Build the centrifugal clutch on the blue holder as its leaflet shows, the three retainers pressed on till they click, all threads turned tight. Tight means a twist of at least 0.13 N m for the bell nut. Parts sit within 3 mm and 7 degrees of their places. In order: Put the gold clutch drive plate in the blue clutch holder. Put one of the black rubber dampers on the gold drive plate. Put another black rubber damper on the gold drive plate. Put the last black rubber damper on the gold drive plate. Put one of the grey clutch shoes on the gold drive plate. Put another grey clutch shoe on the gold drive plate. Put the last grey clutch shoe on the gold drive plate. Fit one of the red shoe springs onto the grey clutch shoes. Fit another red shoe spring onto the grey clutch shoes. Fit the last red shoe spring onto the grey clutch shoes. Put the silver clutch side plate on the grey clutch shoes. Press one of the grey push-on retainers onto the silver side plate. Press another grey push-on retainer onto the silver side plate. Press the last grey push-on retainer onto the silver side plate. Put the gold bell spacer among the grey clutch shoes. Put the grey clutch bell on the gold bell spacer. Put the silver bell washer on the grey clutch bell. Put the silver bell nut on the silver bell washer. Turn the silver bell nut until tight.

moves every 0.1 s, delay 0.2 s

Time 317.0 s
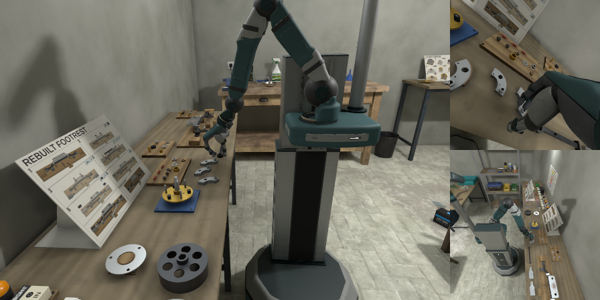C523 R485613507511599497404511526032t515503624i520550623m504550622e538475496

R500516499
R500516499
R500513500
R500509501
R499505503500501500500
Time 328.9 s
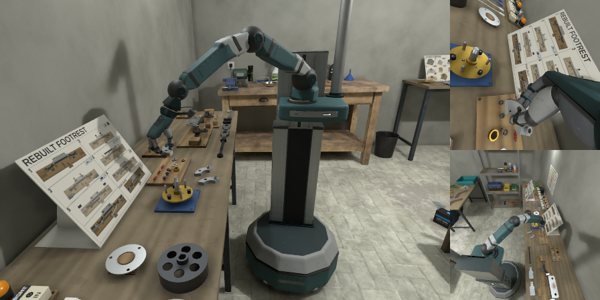C523 R434596483502599517420512441022t516514626i521551624m507551622e525501529

B502500427
B502500422
R499500500 B502500420
B502500421
R500499501 B502500424
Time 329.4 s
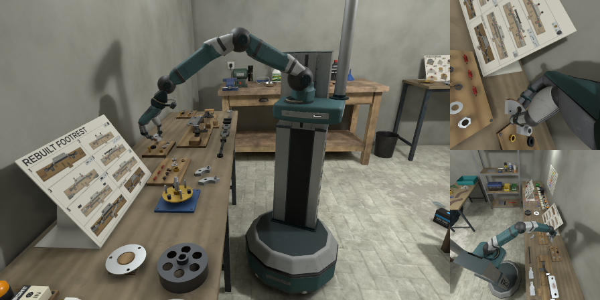C523 R414596530507599515407512465022t516514626i521551624m507551622e514501549

R501499500500500500500 B502500428
B502500433
B502500439
B502500448
R500499500 B501500458
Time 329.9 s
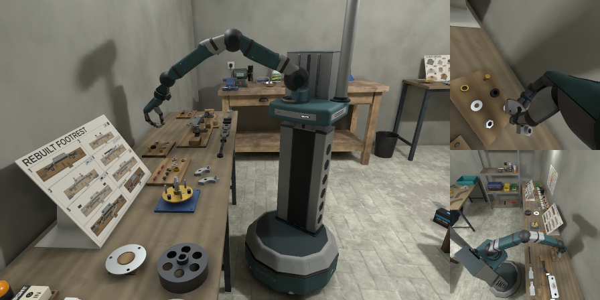C523 R408596573510599513401512488022t516514626i521551624m507551622e510501566

R500499499 B501500468
B500500479
R500500499 B500500491
hold
hold
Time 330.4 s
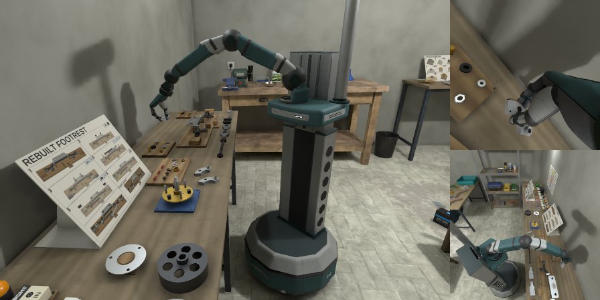C523 R409596596512599512401512501022t516514626i521551624m507551622e509501578

hold
hold
R503492489500498500500
R505486477500496500500
R508485465500495500500
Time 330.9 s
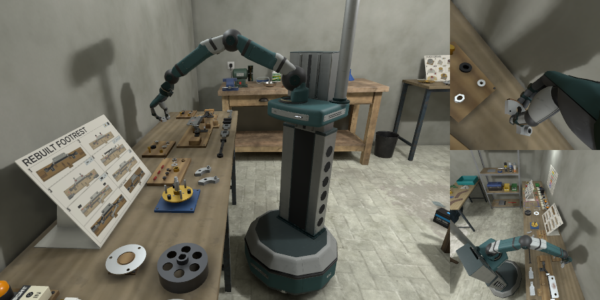C523 R409595594512599512401512499022t516514626i521551624m507551622e510500577

R511488456500493500500
R511493451500492499500
R512497449500492499500
R511500448500492499500
R511499448500491500500
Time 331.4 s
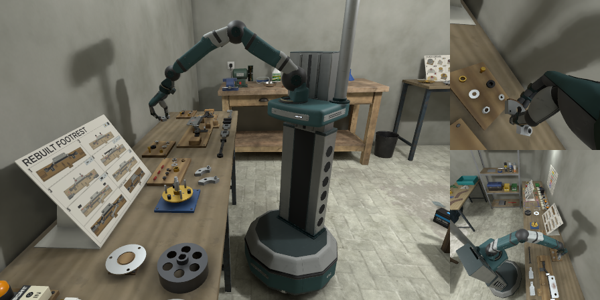C523 R415590572510599514402512487022t516514626i521551624m507551622e515491568

R512500448500491499500
R512499448500491499500
R512500448500491500500
R512500448500491500500
R512499448500491499500
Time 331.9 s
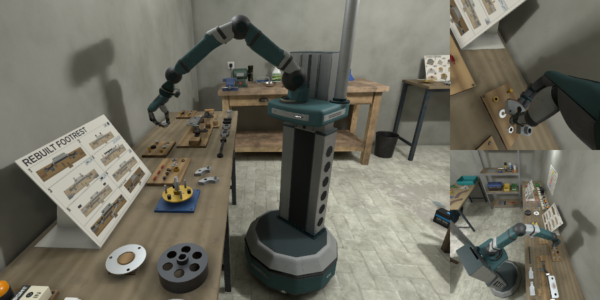C523 R421590545508599515405512470022t516514626i521551624m507551622e518488557

R512500448500491499500
R512500448500491500500
R512500448500491500500
R512499448500492500500
R512500448500492500500
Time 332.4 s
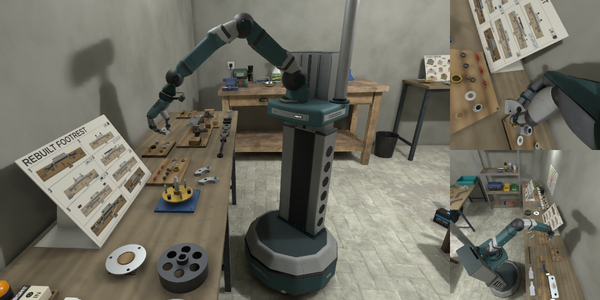C523 R427590520506598517411513456022t516514626i521551624m507551622e520487549

R512500448500491500500
R512500448500491500500
R513501448500491499500
R513502448500492500500
R512503449500492500500
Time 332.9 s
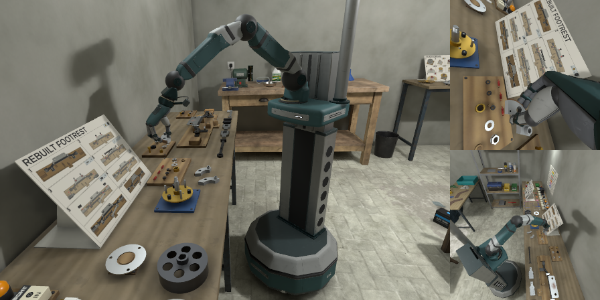C523 R433590493503598517420513442022t516514626i521551624m507551622e522490538

R512504449500492500500
R512505449500492500500
R512505449500492500500
R513504449500492500500
R513505449500493500500
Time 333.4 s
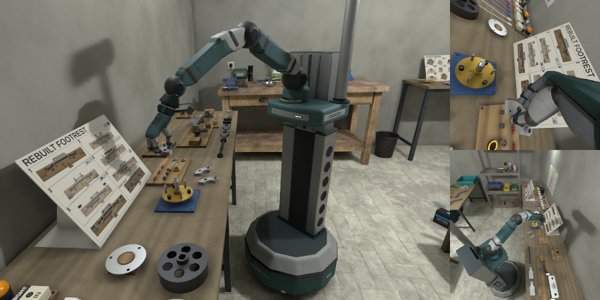C523 R440592464501598518431514429022t516514626i521551624m507551622e522499523

R512505449499493500500
R512505450499493500500
R511504457500494500500
R509503466500495500500
R506502476499497501500
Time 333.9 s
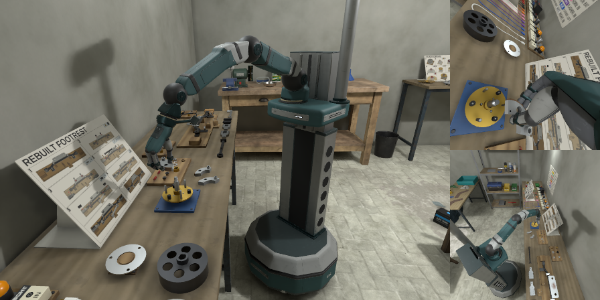C523 R447595438500598518441515421022t516514626i521551624m507551622e523513511

R504501484499498501500
R503500492
hold
hold
hold
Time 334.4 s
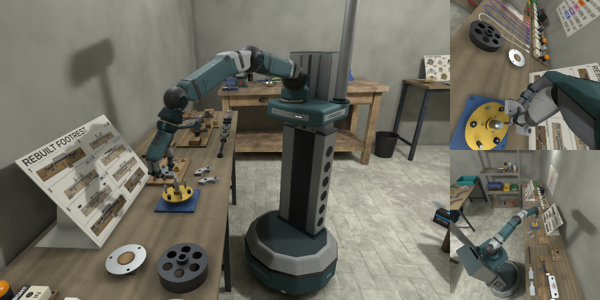C523 R449596430498598518444514418022t516514626i521551624m507551622e524518507

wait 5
R499499501
hold
hold
hold
R499507498
R498515497500499500500
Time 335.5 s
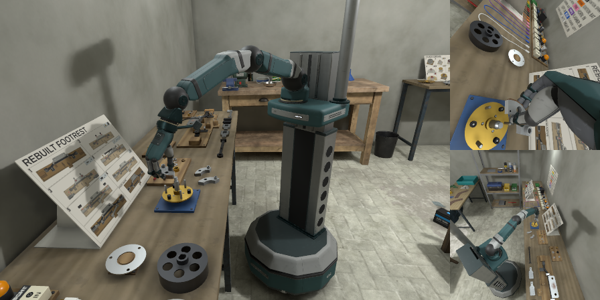C523 R448596430498598518444513418022t516514626i521551624m507551622e523518507

R498520497
R499520498
R500516500
R500510500
hold
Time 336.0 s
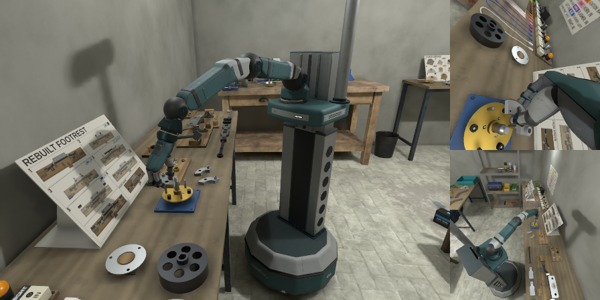C523 R448604429498598518444514418022t516514626i521551624m507551622e522524506

R500501500
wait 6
R501500500
R501502500
R501504500
R500505500
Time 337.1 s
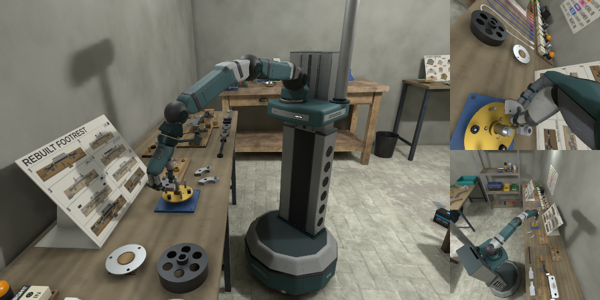C523 R448606429498598518444513418022t516514626i521551624m507551622e522525506

R500505500
R500505501
R500505501
R500506500
R500506500
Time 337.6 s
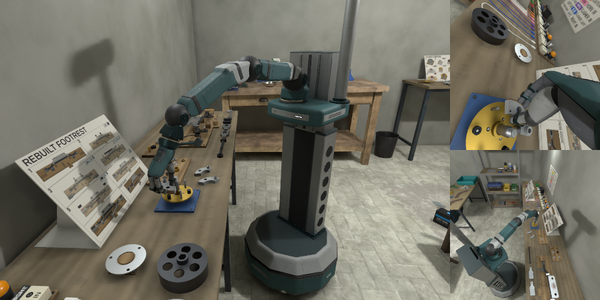C523 R448609429498598518444513418022t516514626i521551624m507551622e522527505

R500505500
R500505501
R500505501
R500505500
R500504500
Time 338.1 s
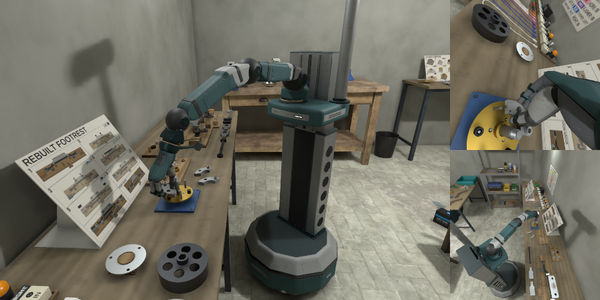C523 R448612429498598518444513418022t516514626i521551624m507551622e522529505

hold
R500501501
hold
hold
Rt498491499i500504502m501503503
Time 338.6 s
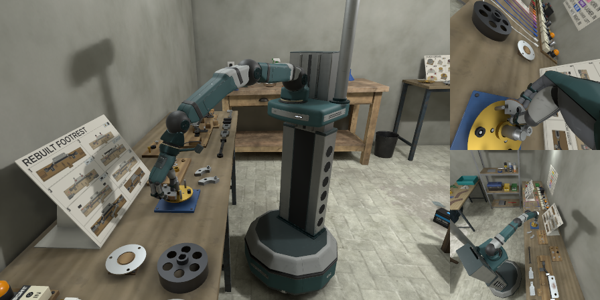C523 R448614429498598518444513418022t516514626i521551624m507551622e522530505

Rt497485498m501505503
Rt496484498i500504502m501506504
Rt496484498
Rt496484498i500499499m500499500
R500501503t497483498i500498499m499497498
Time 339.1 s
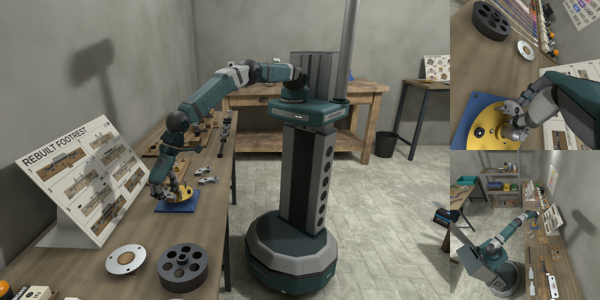C523 R448614429498598517444513418030t515511625i521556626m508556626e522530505

Rt497482498
R501500504t498483498
Rt498483498m500499499
hold
hold
